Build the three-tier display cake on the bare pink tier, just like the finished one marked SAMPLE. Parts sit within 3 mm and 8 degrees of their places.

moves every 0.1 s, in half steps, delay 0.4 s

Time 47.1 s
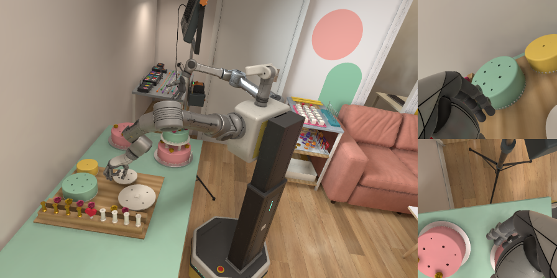C530 R457672682431541441531591527104t509490633i525612635m506613635r489613631e569641709 L416727514496600499595504531038t514476634i526422635m507422636r489457571e478612478

L519510412498484501500
L514518437498488501500
L508516465
L506508485499496498500
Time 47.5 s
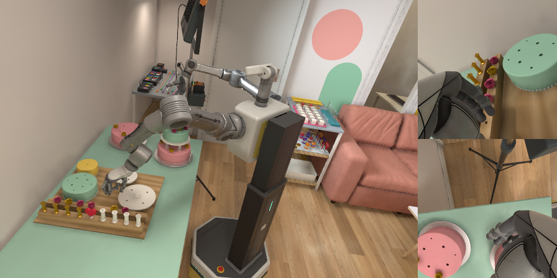C530 R457672682431541441531591527104t509490633i525612635m506613635r489613631e569641709 L420728492496600499589504545038t514476634i526422635m507422636r489457571e485606476

L503500497
hold
hold
L503510500
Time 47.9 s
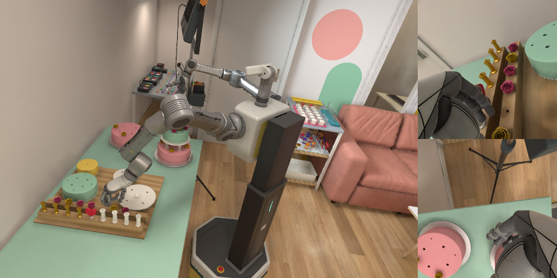C530 R457673682431541441531591527104t509490633i525612635m506613635r489613631e569641709 L422732483496600498587504550038t514476634i526422635m507422636r489457571e484607476

L502522499
L502530499
L503528500
L504526502
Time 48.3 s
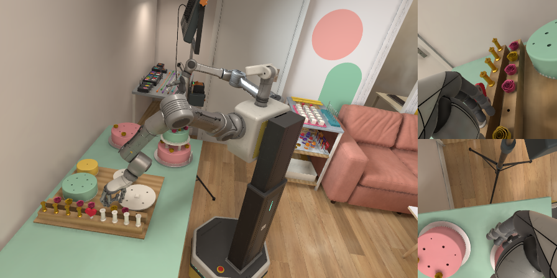C530 R457672682431541441531591527104t509490633i525612635m506613635r489613631e569641709 L422732483497600498586504550038t514476634i526422635m507422636r489457571e484608476

L503520500
L503512500
hold
hold
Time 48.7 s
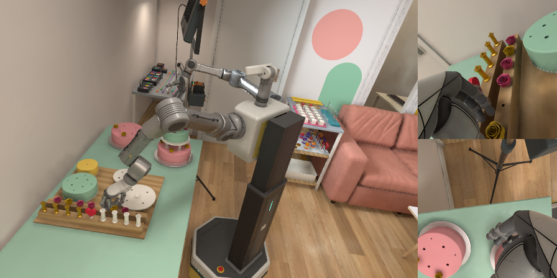C530 R457672682431541441531591527104t509490633i525612635m506613635r489613631e569641709 L422739483497600498586504550038t514476634i526422635m507422636r489457571e480612476

Lt500497500i500502500m500502500
L503498500t501494500i500505500m500505500
Lt501494500m500505500
Lt501495500i500505500m500506500
Lt501495500i500505500m500506500
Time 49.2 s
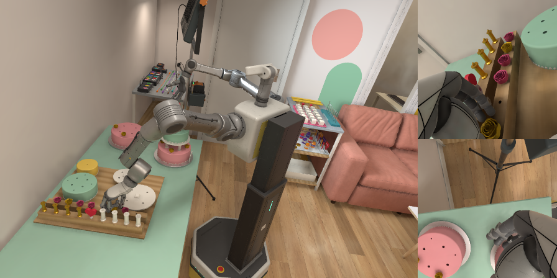C530 R457672682431541441531591527104t509490633i525612635m506613635r489613631e569641709 L422740483497600498586504550037t514476634i526423635m507422636r489457571e479613476

Li500505500m500506500
Lt500501500i500505500m500500499
Lt500496499i499501500m500503499
Lt501490497i499502499m500504498r500500498
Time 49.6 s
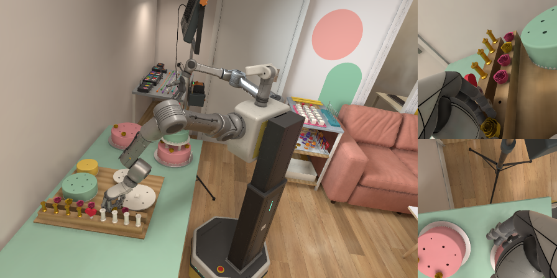C530 R457672682431541441531591527104t509490633i525612635m506613635r489613631e569641709 L422740483497600498586504550025t515470635i526429635m507429636r489457571e479614476

Lt502485496i499503498m500506498r500500497
L504494499t501489497m500505498r500500497
L504476499t501491498m500506498r500500497
L503454500t501491498i499504499r500500497
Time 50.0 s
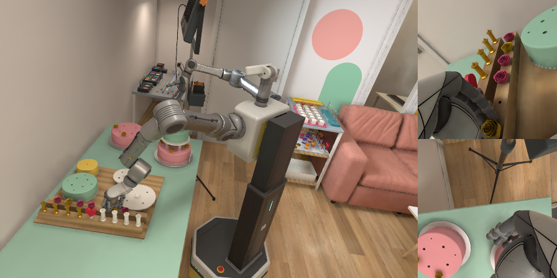C530 R457672682431541441531591527104t509490633i525612635m506613635r489613631e569641709 L422740483497600498586504550023t515470634i526431636m507430636r489457571e479613476

L500436513500502500500t501491498r500500497
L500430531500506500500
L495442563501510502500t501490498r500499497
L492462592501514502500t501489497r500499497
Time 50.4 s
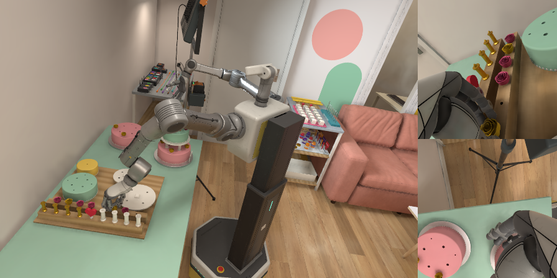C530 R457672682431541441531591527104t509490633i525612635m506613635r489613631e569641709 L422736483497600498586504550022t515469634i526431635m507430636r489457567e481610476

L489480607500516500500t501488497i499505499m500507498r500499497
L487488611502516499500t501487497r500499498
L488490613502516499500t501487496i499506498m500508497r500499498
L489490614500516500500t501487497r500499499
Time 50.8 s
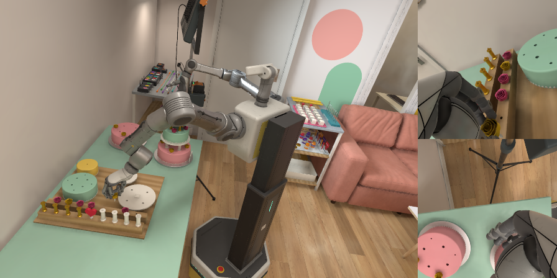C530 R457672682431541441531591527104t509490633i525612635m506613635r489613631e569641709 L420725495496600498589505545022t515469634i525431635m507430636r489456563e485605476

L491490613500516500500t501487497r500498499
L489488614501518502500t501487496i500505499
L488488613501518502500t501486496
L488490613501516502500t501486496
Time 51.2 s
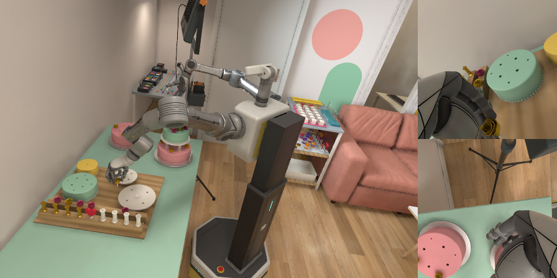C530 R457672682431541441531591527104t509490633i525612635m506613635r489613631e569641709 L417723518496600498594504534022t515468634i525431635m507430636r489455561e479611478

L488490613500516500500t500487497
L488490613500516500500t500487497
L489488610501516502500t501487497e445554547
L490488611503516500500t501487496
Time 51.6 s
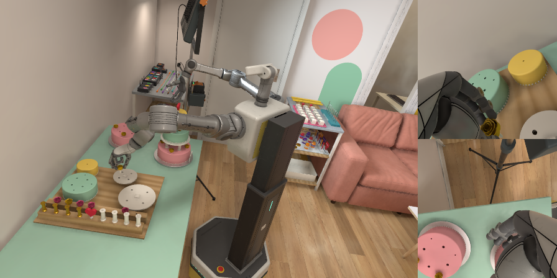C530 R457672682431541441531591527104t509490633i525612635m506613635r489613631e569641709 L414721541496600498597504523022t515468634i526431635m507430636r489453560e469622481

L488486613501516502500t501487496
L491490613500518500500t501487496
L489488614501518502500t501487497
L490490611501516502500t501487497
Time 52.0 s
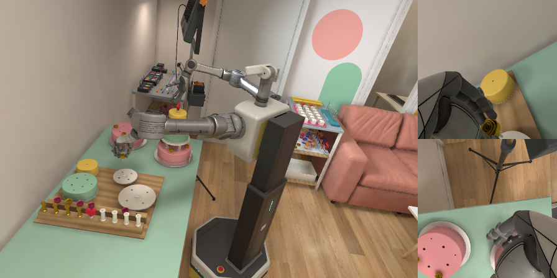C530 R457672682431541441531591527104t509490633i525612635m506613635r489613631e569641709 L411719564496600499599504512022t515468634i526431635m507430636r489453560e458633490

L490488611501516502500t501487497
L490488611501516502500t501487497
L488488613501516502500t501487496
L487488611501516502500t501487496
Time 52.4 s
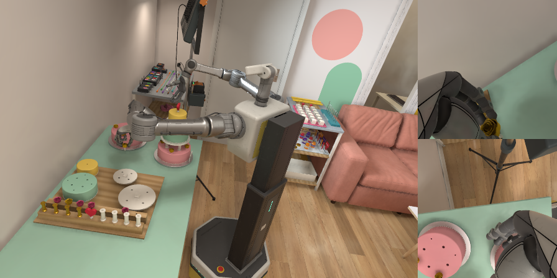C530 R457673682431541441531591527104t509490633i525612635m506613635r489613631e569641709 L408717588496600500600504499022t515468634i526431635m507430636r489453560e449643504

L490488611501516502500t501487496
L490490611501516502500t501487497
L490492611501516502500t501487497
L488494613501518502500t501487497
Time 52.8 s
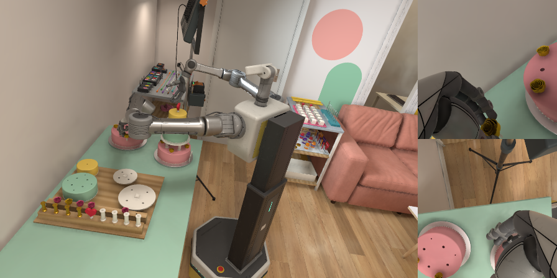C530 R457672682431541441531591527104t509490633i525612635m506613635r489613631e569641709 L405715611496600500599504488022t515468634i526431635m507430636r489453560e443650521

L488496613501518502500t501487497
L488500613501516502500t501487497
L489504610501516502500t501487496
L489506610504516502500t501487496
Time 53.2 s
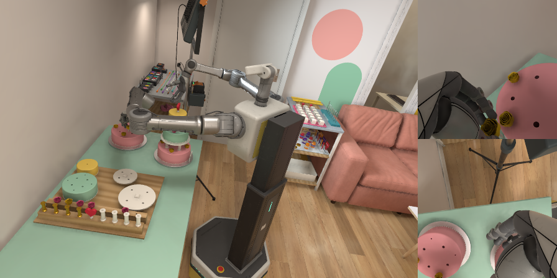C530 R457672682431541441531591527104t509490633i525612635m506613635r489613631e569641709 L402714634496600500597503476022t515468634i526431635m507430636r489453560e440654541

L489508607504516502500t501487496
L490514598503514503500t501487497
L493524570501510502500t501487497
L496530539503506503500t501487497
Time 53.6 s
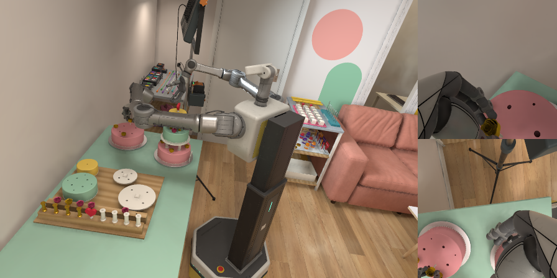C530 R457673682431541441531591527104t509490633i525612635m506613635r489613631e569641709 L399715657497600501594503465022t515468634i526431635m507430636r489453560e442657561

L499522514t501487497
Lt501487496
Lt501487496
Lt501487496
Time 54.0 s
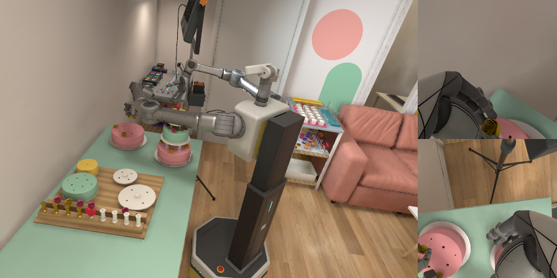C530 R457673682431541441531591527104t509490633i525612635m506613635r489613631e569641709 L398720673497600501591503458022t515468634i526431635m507430636r489453560e446660577

Lt501487497
Lt501487497
Lt501487497
L503496497t501487497
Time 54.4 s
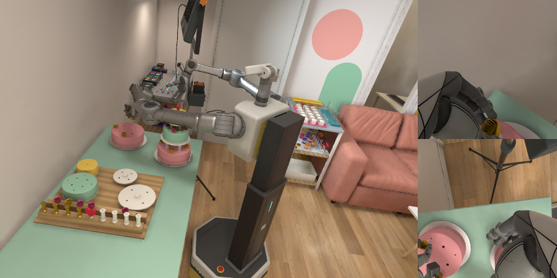C530 R457672682431541441531591527104t509490633i525612635m506613635r489613631e569641709 L397721674496600502590505458022t515468634i526431635m507430636r489453560e446661577

Lt501487497
Lt501487496
Lt501487496
Lt501487496
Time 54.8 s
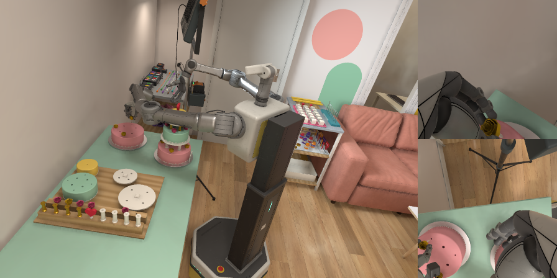C530 R457672682431541441531591527104t509490633i525612635m506613635r489613631e569641709 L397721674496600502591505458022t515468634i526431635m507430636r489453560e446661577

L503502497t501487497
L502512496t501487497
L502524496t501487497
L503530497t501487497
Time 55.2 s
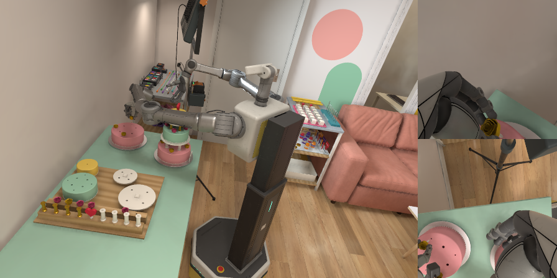C530 R457672682431541441531591527104t509490633i525612635m506613635r489613631e569641709 L397721674496600502591505458022t515468634i526431635m507430636r489453560e446661577

L503532497t501487497
L503532497t501487496
L503526497t501493499i499502500m500504499
Lt500500499i500499500m500501500
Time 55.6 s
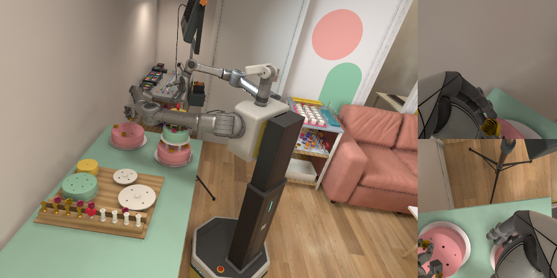C530 R457672682431541441531591527104t509490633i525612635m506613635r489613631e569641709 L397726673496600502591505458022t515468634i526431635m507430636r489453560e446663577

L503500500500500500500t500501500m500499500
hold
Lt500501500i500499500m500499500
Lt500501500m500499500
